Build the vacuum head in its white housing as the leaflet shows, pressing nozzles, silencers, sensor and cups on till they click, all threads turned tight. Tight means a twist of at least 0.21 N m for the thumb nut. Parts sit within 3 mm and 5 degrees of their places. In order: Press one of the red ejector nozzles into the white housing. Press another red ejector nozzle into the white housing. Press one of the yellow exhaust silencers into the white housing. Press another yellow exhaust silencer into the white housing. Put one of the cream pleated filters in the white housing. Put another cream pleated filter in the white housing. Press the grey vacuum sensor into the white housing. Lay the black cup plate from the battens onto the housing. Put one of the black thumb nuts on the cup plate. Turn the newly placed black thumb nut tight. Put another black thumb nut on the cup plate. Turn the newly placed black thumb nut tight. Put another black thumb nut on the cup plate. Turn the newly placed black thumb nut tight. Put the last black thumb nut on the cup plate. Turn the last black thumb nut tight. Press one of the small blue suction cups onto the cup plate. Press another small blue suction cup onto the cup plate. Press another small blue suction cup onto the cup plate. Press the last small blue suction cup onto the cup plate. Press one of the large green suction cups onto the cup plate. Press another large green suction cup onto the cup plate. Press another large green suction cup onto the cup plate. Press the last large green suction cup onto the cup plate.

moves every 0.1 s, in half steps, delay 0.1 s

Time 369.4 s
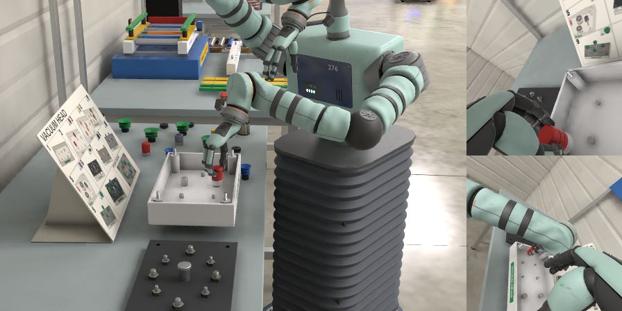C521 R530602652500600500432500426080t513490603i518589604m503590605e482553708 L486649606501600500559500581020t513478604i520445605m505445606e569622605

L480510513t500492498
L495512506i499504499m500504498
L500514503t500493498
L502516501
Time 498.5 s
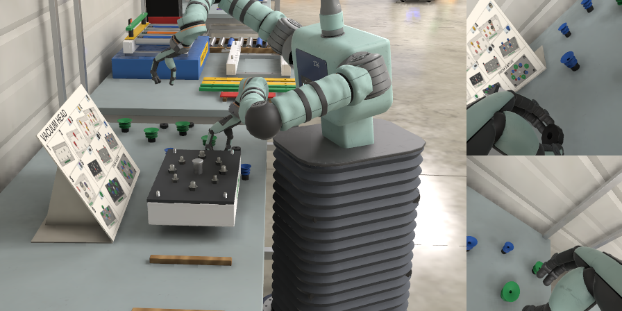C521 R445632743500600500412500547037t513515604i520564605m505564605e483571803 L488667694500600500592500540023t513478604i520443605m506442605e517621629

L483416444500466500500
L479428429498466499500e512404464
L475440415498468499500e524422456
L472452408500468500500e531450453
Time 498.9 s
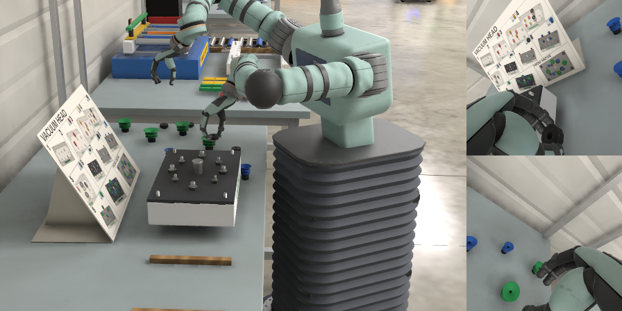C521 R445632743500600500412500547037t513515604i520564605m505564605e483570803 L483652679500600500579500561022t513478605i520443605m505443605e519601621

L472464405500468500500e534472453
L470470404499468502500e533484457
L469478403497468500500e531494460
L470482401498468499500e527496468
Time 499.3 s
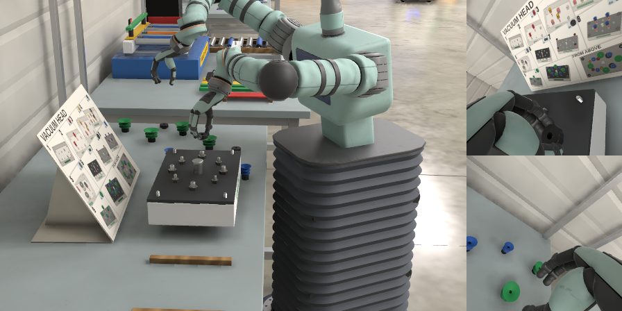C521 R445632743500600500412500547037t513515604i520564605m505564605e483570803 L476646658500600500562500578022t513478605i520443605m505443605e527596611

L470486401500468500500e526502470
L470490401499468502500e522508474
L470496401499468502500
L470498401499468502500
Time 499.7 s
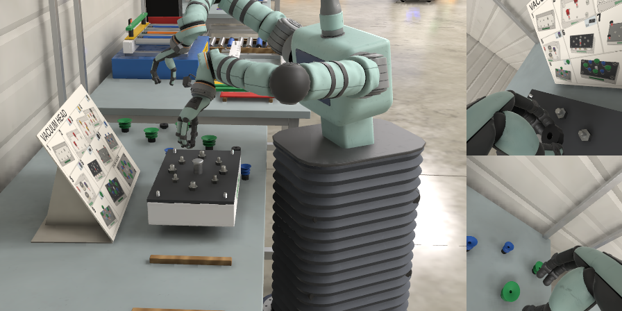C521 R445632743500600500412500547037t513515604i520564605m505564605e483571803 L469644636500600501541499591022t513478605i520443605m505443605e532597605

L472498402499468502500
L470500404499468502500
L469502403497468500500
L470502404497470500500
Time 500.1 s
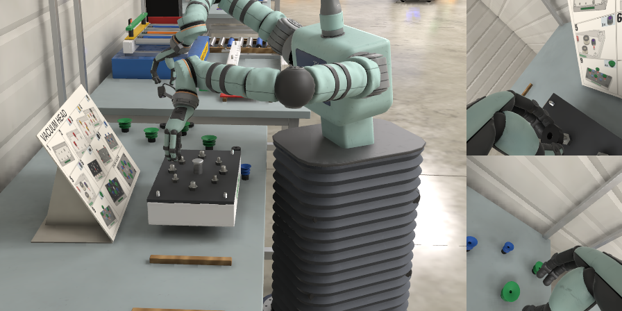C521 R445632743500600500412500547037t513515604i520564605m505564605e483571803 L462645614501600501517499598022t513478605i520443605m505443605e533598604

L473500411499472502500
L476500423498474503500
L483498447498482503500
L490498470499490502500
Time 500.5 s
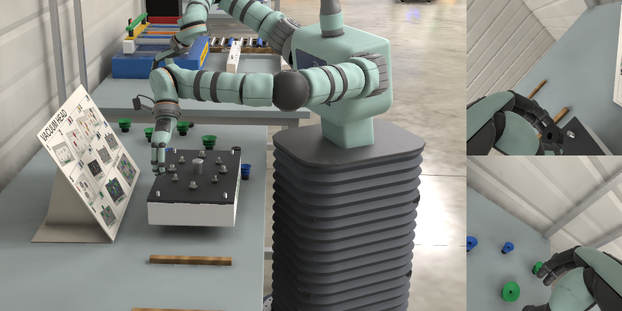C521 R445632743500600500412500547037t513515604i520564605m505564605e483571803 L456645597500600501498499600022t513478605i520443605m505443605e530600606

L497498488
hold
hold
hold
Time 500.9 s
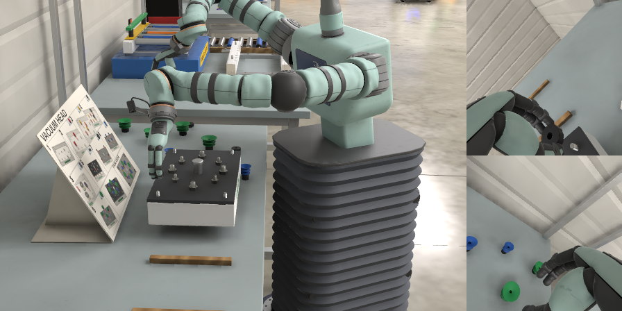C521 R445632743500600500412500547037t513515604i520564605m505564605e483571803 L456645595500600500497500600022t513478605i520443605m505443605e530601607

hold
L503498502t500489497m501505498
hold
L503496502
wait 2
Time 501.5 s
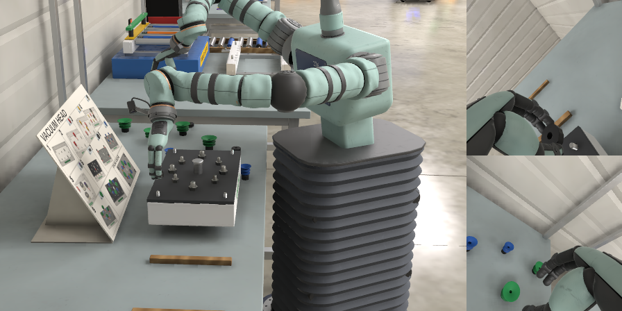C521 R445632743500600500412500547037t513515604i520564605m505564605e483571803 L456646595500600500497500600022t512478604i520443605m506442605e530601607

hold
L503504502
L503512502
L502522501
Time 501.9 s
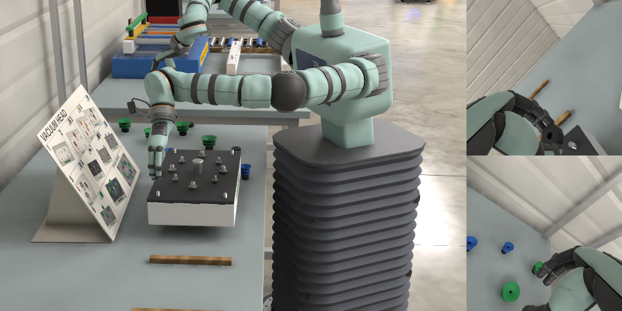C521 R445632743500600500412500547037t513515604i520564605m505564605e483571803 L456647596500600500497500600022t512478604i520443605m506442605e530602607

L502528501
L502524501
L503516502
L503510502
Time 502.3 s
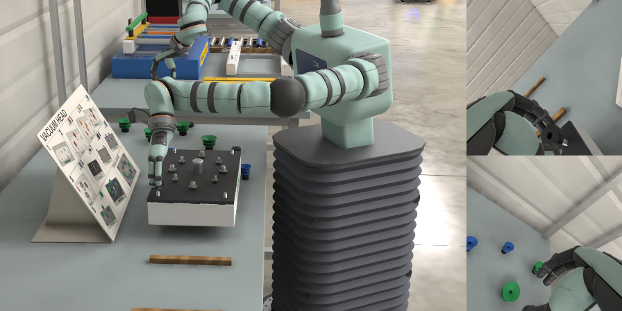C521 R445632743500600500412500547037t513515604i520564605m505564605e483571803 L455653596500600500497500600022t512478604i520443605m506442605e529605607

L504506501
L503504500
L503504500
hold
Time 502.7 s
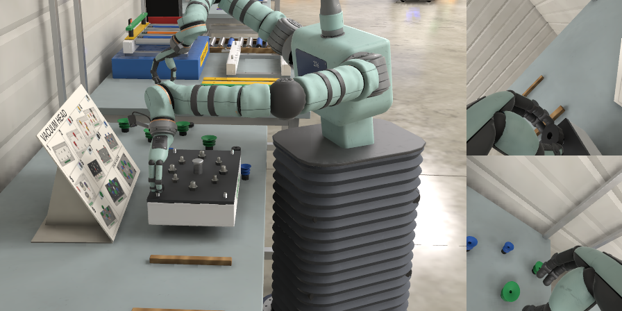C521 R445632743500600500412500547037t513515604i520564605m505564605e483571803 L456655596500600500497500600022t512478604i520443605m506442605e529606607

hold
hold
L502500501
L503502500500506500500
L503500500500544500500
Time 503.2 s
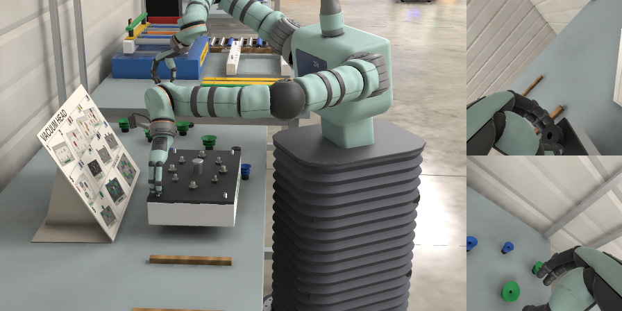C521 R445632743500600500412500547037t513515604i520564605m505564605e483571803 L455656596500600500499500600022t512478604i520443605m506442605e530606607

L503500500500586500500
L503500500500604500500
L503500500502608501500
L503500500502610501500
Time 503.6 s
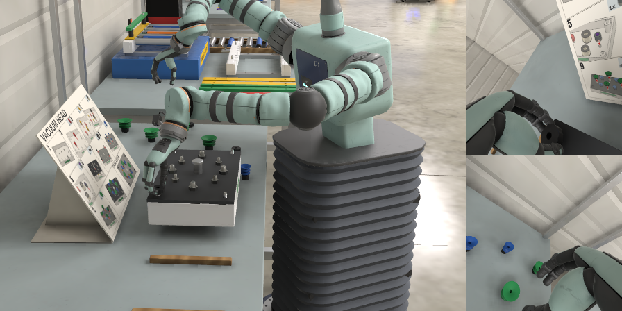C521 R445632743500600500412500547037t513515604i520564605m505564605e483571803 L456656596500600500565500576022t512477604i520443605m506442605e544609595

L503498500502610501500
L502500501502608501500
L502498501502600501500t501492498i499504499m499504499
L502498501500564503500t501497500i500501500m500501500
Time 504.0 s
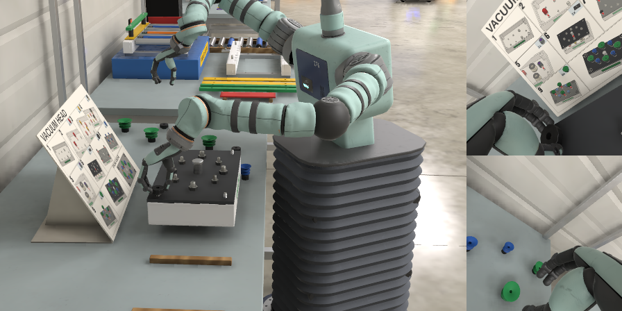C521 R445632743500600500412500547037t513515604i520564605m505564605e483571803 L456655596500600500600500506022t512478604i520443605m506442605e552613591

L500498500t500501500i500499500m500499500
Li500498500m501498500
Lt499501500i500497500m500497500
L502498501t499502500i500497500m500497500
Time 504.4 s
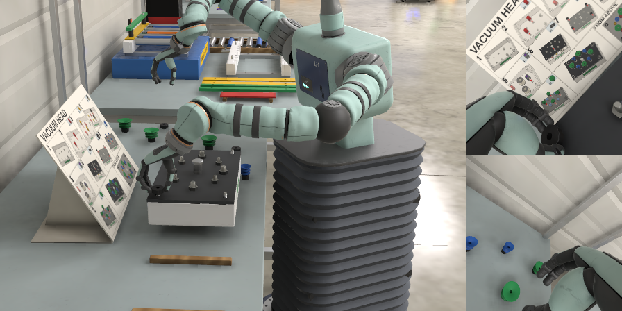C521 R445632743500600500412500547037t513515604i520564605m505564605e483571803 L456656596499600500600501496026t513480605i520441605m506441605e552614591

Lt500506500i500494500m500494500
Lt500509499i500493500m500494500
Lt500507500
Lt500503500
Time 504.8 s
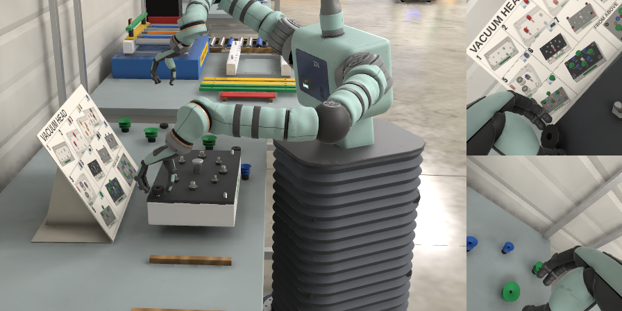C521 R445632743500600500412500547037t513515604i520564605m505564605e483571803 L455656595499600500600501497041t513487604i520434605m506434605e552614591

hold
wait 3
L513496500
L523494503
L521494516
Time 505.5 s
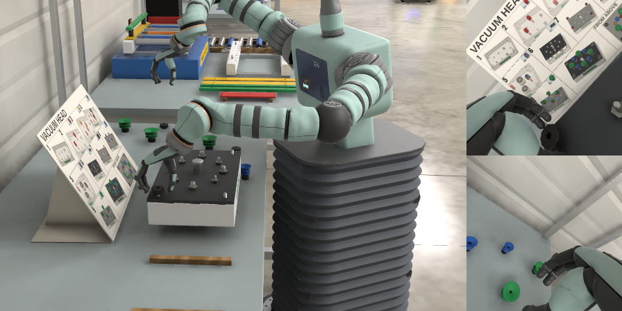C521 R445632743500600500412500547037t513515604i520564605m505564605e483571803 L457656595499600500600501497042t513488605i520433605m506434605e555613590

L515496529
L516498528
L520498520m500505500
L524496511
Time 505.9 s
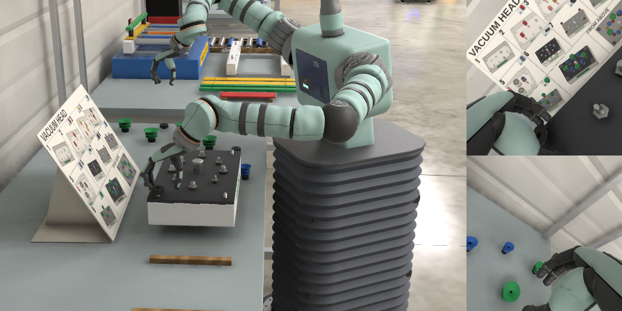C521 R445632743500600500412500547037t513515604i520564605m505564605e483571803 L460655600499600500600501497044t513488605i520433605m506429606e557613589

L527496501m500507499
L526498492m500508499
L522498484m499508498
L515498471m498507499
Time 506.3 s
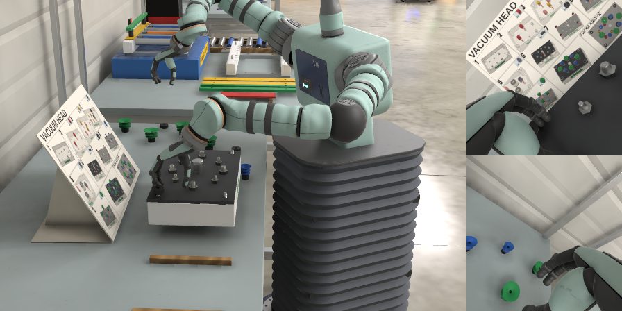C521 R445632743500600500412500547037t513515604i520564605m505564605e483571803 L465655601499600500600501496043t513488605i520433605m507432606e562612587

L508500460m498505499
L500502457m498500500
L495504461m499497501
L486502469m500496501
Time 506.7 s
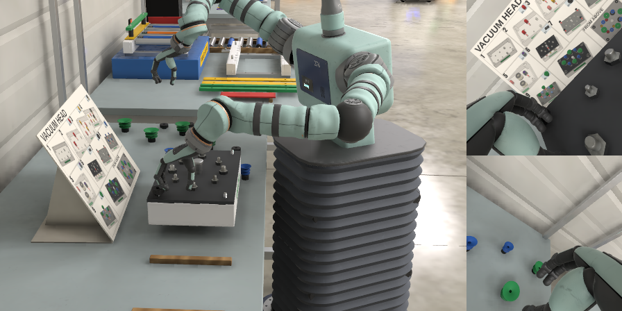C521 R445632743500600500412500547037t513515604i520564605m505564605e483571803 L466655593499600500600501496037t513488605i521438605m505439604e563612587

L481500483i499494500m500496501
L479500494i500492501m500497501
L478498503498500499500i500490501
L479498511i501489501
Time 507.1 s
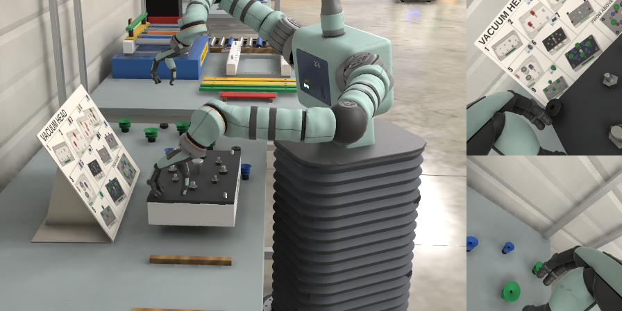C521 R445632743500600500412500547037t513515604i520564605m505564605e483571803 L462655589499600500600501497039t513488605i519438605m505434605e558613588

L481498518i502490500
L488496529
L495496539
L503496542i501502500
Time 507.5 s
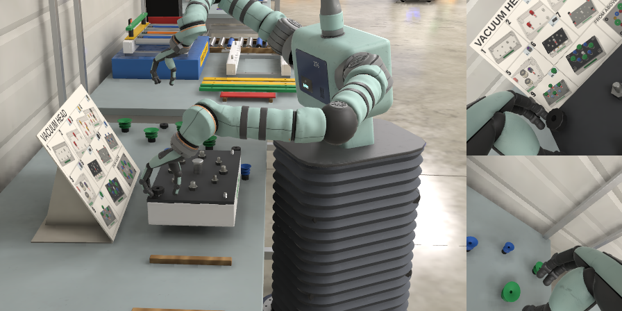C521 R445632743500600500412500547037t513515604i520564605m505564605e483571803 L459656593500600500600500497044t513488605i520428605m505434606e555613589

L508496539i500505500m501500500
L515496529i499505500m501503499
L521496519i499504500m501504499
L525498510m501506499
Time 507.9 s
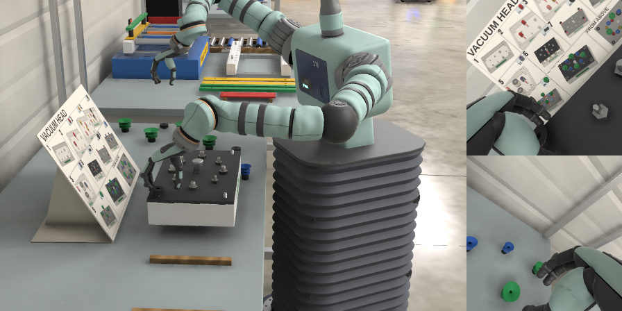C521 R445632743500600500412500547037t513515604i520564605m505564605e483571803 L460656600500600500600500497045t513488605i520432605m505429606e557613589

L526498500i500501500m501507499
L523498493m500508498
L522498484
L516496472m499506499
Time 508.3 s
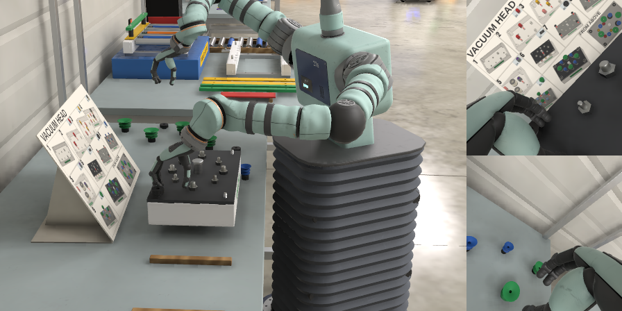C521 R445632743500600500412500547037t513515604i520564605m505564605e483571803 L465656601500600500600500496042t513488605i520433605m507433605e562612587

L509498462
L500502457m499500500
L493502460m498497501
L487502467m499496501
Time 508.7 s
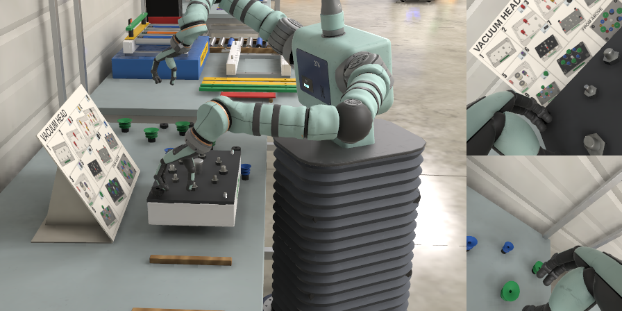C521 R445632743500600500412500547037t513515604i520564605m505564605e483571803 L466655593499600500600501496037t513488605i520438605m506438604e562613587

L482500481i499493500m499496501
L479500494i500492501m500497501
L478498503i500490501
L477498510i501489501
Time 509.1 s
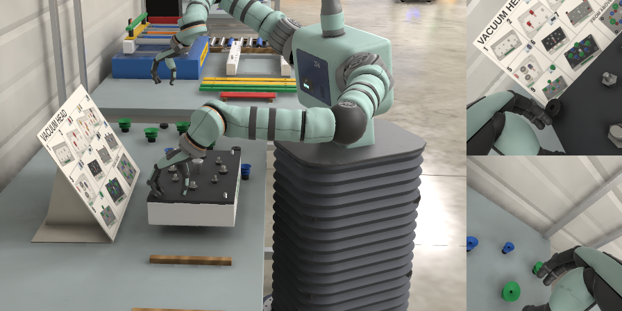C521 R445632743500600500412500547037t513515604i520564605m505564605e483571803 L463656589500600500600500497039t513488605i519439605m505434605e558613588

L481498518i502490500
L488496529i502493500
L492496537i502496500
L488496526i502500500
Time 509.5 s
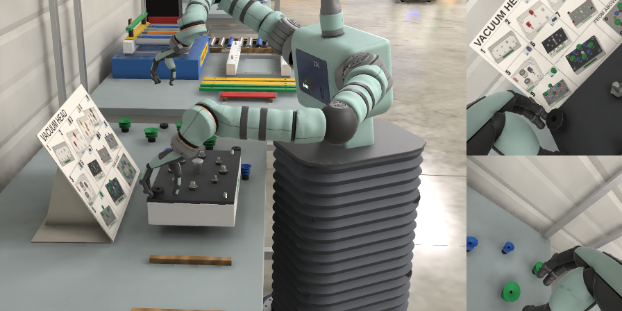C521 R445632743500600500412500547037t513515604i520564605m505564605e483571803 L458656593500600500600500497044t513488605i520428605m505434605e555614590

L483498509i500505500
hold
Li499505500
L502498501
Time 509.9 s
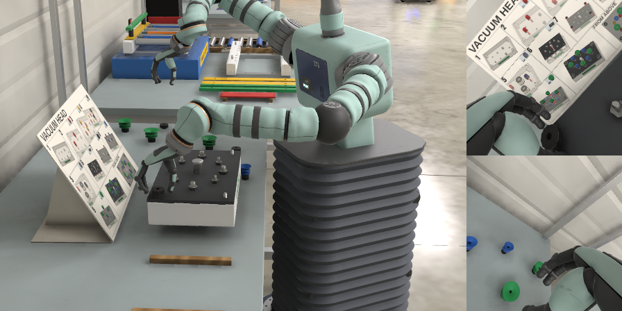C521 R445632743500600500412500547037t513515604i520564605m505564605e483571803 L456656596500600500600500496043t513488605i520432605m505433606e552614591

Li500501500
L504496501
L513496500
L520496503
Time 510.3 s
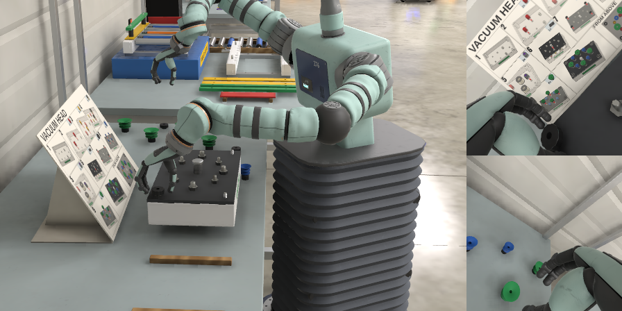C521 R445632743500600500412500547037t513515604i520564605m505564605e483571803 L457656595500600500600500496042t513488605i520433605m505433606e553614590

L519496515
L514496528
L515496527e504494498
L520496520m501505499e508492496
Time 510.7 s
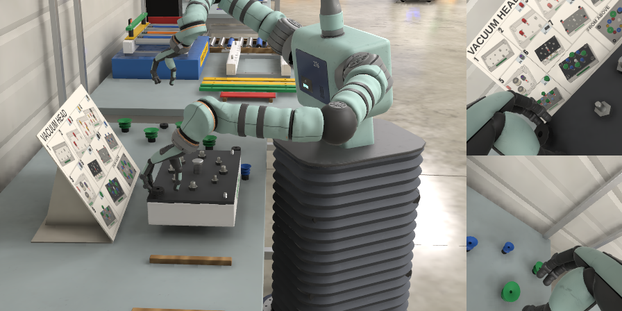C521 R445632743500600500412500547037t513515604i520564605m505564605e483571803 L460656599500600500600500497044t513488605i520433605m505429606e556613589

L524496511m501506499
L526496502m500507499
L523496493m499508498
L521498486m499508498
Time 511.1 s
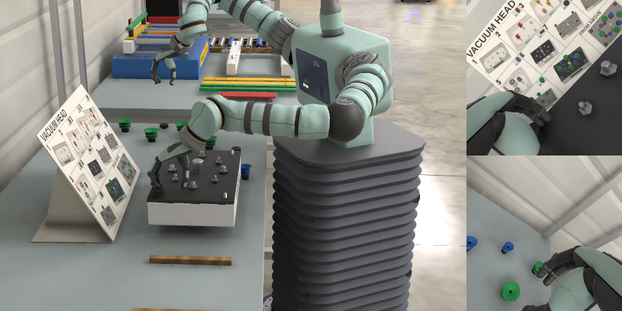C521 R445632743500600500412500547037t513515604i520564605m505564605e483570803 L464656601500600500600500496043t513488605i520433605m507431606e560612588

L517498475
L511498466m498505499
L505500458
L497502458m498498501
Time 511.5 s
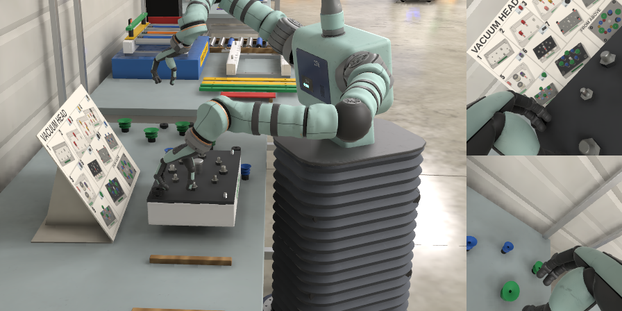C521 R445632743500600500412500547037t513515604i520564605m505564605e483570803 L466655595499600500600501496038t513488605i521436605m506439603e563612587

L490502464m499496501
L484500478i499495500m500496501
L481500488i499493500m501496501
L478498499i500492501
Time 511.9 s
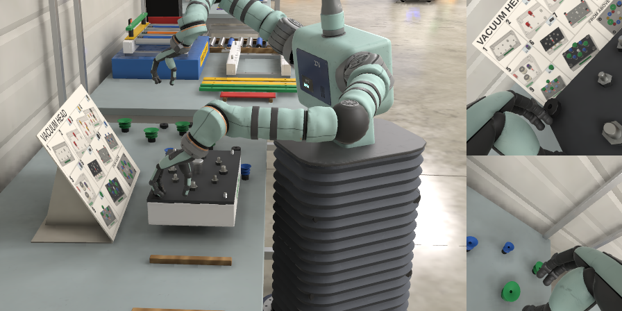C521 R445632743500600500412500547037t513515604i520564605m505564605e483571803 L464656589500600500600500496038t513488605i519439605m505435605e560613588

L478498506i500490501
L480498513i501490501
L484498521i502492500
L490496530i502495500
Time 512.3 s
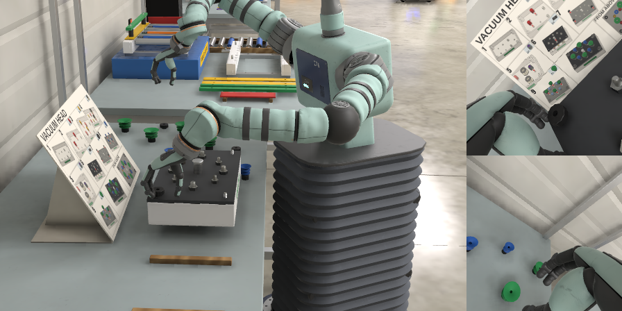C521 R445632743500600500412500547037t513515604i520564605m505564605e483571803 L459656591500600500600500497043t513488605i519430606m506433605e556613589

L496494538
L502494540i501502500
L509496535i500505500
L516498528
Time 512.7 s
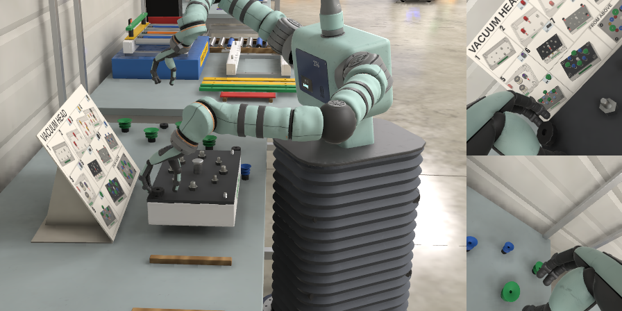C521 R445632743500600500412500547037t513515604i520564605m505564605e483570803 L459656598500600500600500497045t513488605i520430606m505430606e556613589

L521498519m500504500
L523496510i500502500m500506499
L524496501m500507499
L525498494m500508499
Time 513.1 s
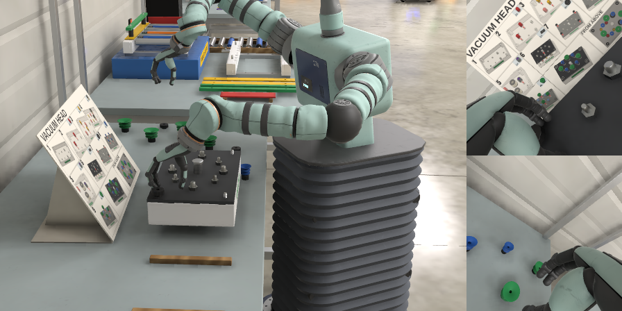C521 R445632743500600500412500547037t513515604i520564605m505564605e483570803 L463656601500600500600500496044t513488605i520433606m506429606e559612588

L522498484m499508499
L520498477m499507499
L519498485m498505499
L518500499
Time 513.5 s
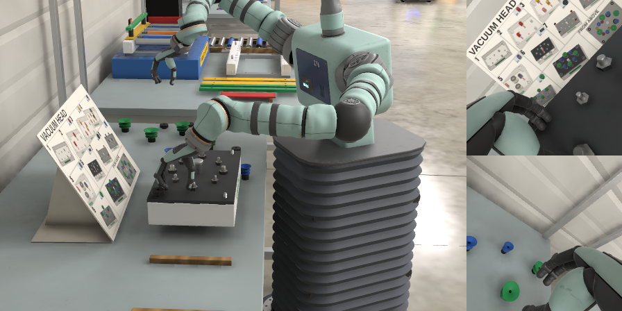C521 R445632743500600500412500547037t513515604i520564605m505564605e483570803 L467656599500600500600500496040t513488605i520434606m506438604e563612587

L497500520m499498500
L473496532m500496501
L457494523m500496501
L453496502
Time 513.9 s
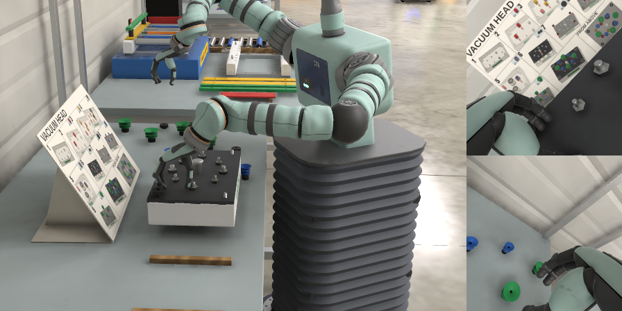C521 R445632743500600500412500547037t513515604i520564605m505564605e483570803 L462656603500600500600500496041t512488605i520434606m505435605e558613588

L461498472
L471500452m500499500
L487500465
hold
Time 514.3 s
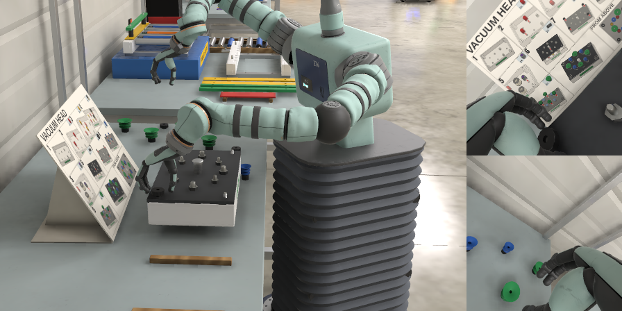C521 R445632743500600500412500547037t513515604i520564605m505564605e483570803 L456657596500600500600500496042t512488605i520434606m505434605e552614591

L503496500
hold
hold
hold
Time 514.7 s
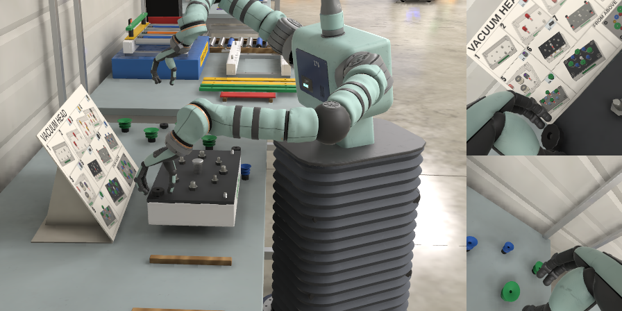C521 R445632743500600500412500547037t513515604i520564605m505564605e483570803 L456657595500600500600500496042t512488605i520434606m505433605e552614591

Lt500498500i500501500m500501500
Lt501490499i499505499m500505499
Lt500498500i500503500m500502500
Lt501492499i500505499m500505499
L502496501500478500500t500502500i501500500m500501500
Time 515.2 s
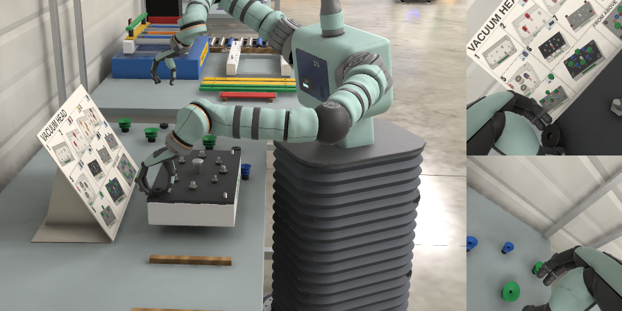C521 R445632743500600500412500547037t513515604i520564605m505564605e483570803 L456657595500600500600500496033t513482604i520438605m505437605e552614591

L502498501500440500500i500499500
L503498502500414500500m500499501
L502494504500406500500
L500494503499404502500
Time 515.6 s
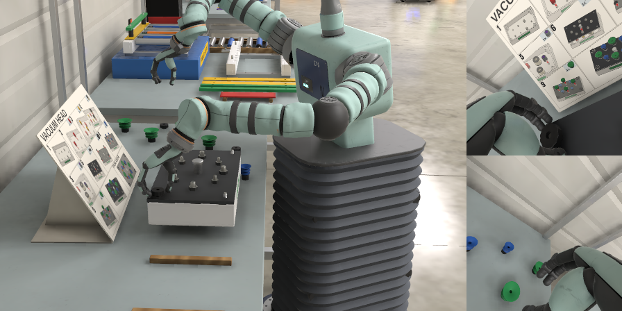C521 R445632743500600500412500547037t513515604i520564605m505564605e483570803 L456657596500600501586499551034t513484604i520437605m505437605e549611592

L499496502497404500500e439484536
L500496500497404500500
L502494501498404499500
L503494502498404499500
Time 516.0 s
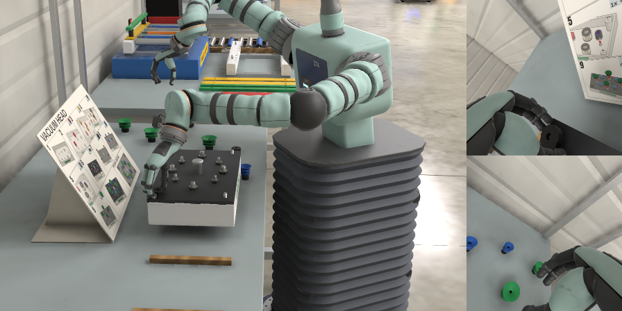C521 R445632743500600500412500547037t513515604i520564605m505564605e483571803 L455657595499600501530499595035t513484604i520437605m505437606e537608601

L503496502498404499500
L503496502498408499500
L503496502497414498500
L503494502498426499500
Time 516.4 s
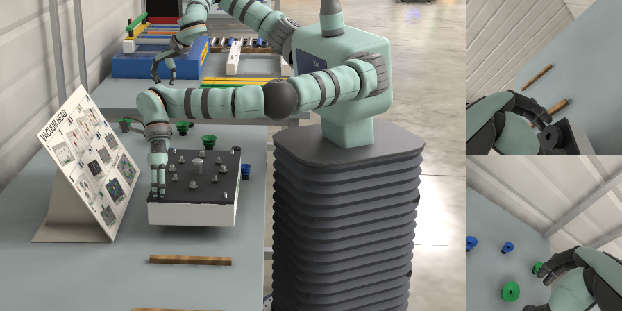C521 R445632743500600500412500547037t513515604i520564605m505564605e483570803 L455657595500600500462500593035t513484604i520437605m505437606e522607617

L506494502498458499500
L508496503
L507498500500498500500
Lt500497500i500503500m500504499
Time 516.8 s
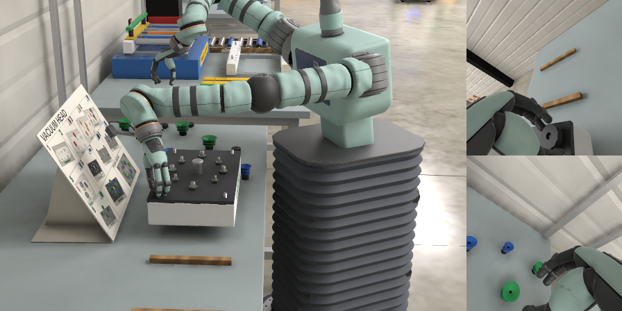C521 R445632743500600500412500547037t513515604i520564605m505564605e483570803 L455657595500600500445500584035t513484604i520437605m505437606e517608626

Lt500491500i500509500m500510499
Lt500499500i500502500m500501499
Lt500490498i499504499m500504499
Lt502480493i499508497m500509496
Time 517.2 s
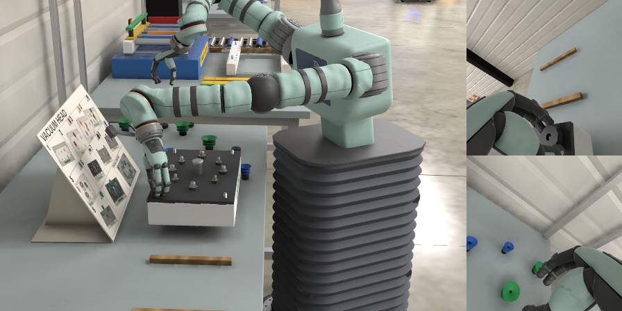C521 R445632743500600500412500547037t513515604i520564605m505564605e483570803 L455657595500600500445500584025t513479604i520442605m505441605e516608626

Lt503469487i498514496m499516494
L506496502500508500500t502474490i499511497m499514495
L507496500500538500500t501480493i499509498m500512496
L507496500500566500500t501480493
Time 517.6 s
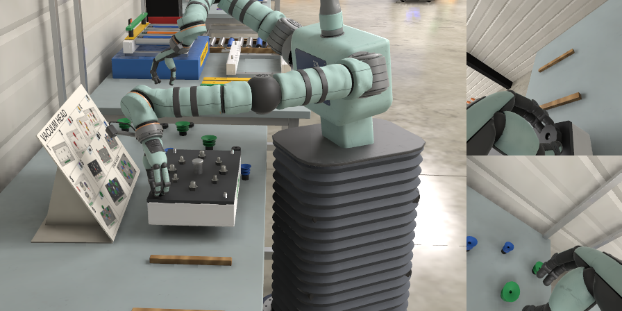C521 R445633743500600500412500547037t513515604i520564605m505564605e483570803 L455657596500600499456501590020t514476603i520444604m505442605e520607620

L507496500502580501500t501478492i499510497m500513495
L506498499503590500500t501474489i498512496m499515494
L506498499501594498500t501471487i498514495m499516493
L506498499500594500500e566506440
